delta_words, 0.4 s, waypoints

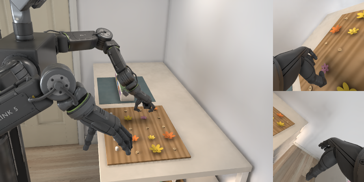R -57 375 481, 0 100 0, 100 0 8, 81, tips 13 -10 103, 18 89 104, 3 90 105, -11 90 102, -24 88 86. L 63 614 1067, 0 100 0, -100 0 7, 26, tips 13 -13 91, 13 -66 91, 5 -36 62, -8 -33 55, -18 -33 50. Base. Camera 661, 2 42 91, 100 -4 0

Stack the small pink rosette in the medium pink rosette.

R right 0 tipaway 0 L right 1 down 13 away 2 close 3t500498500i500502500m500500500r500500500l500500500 B500500500
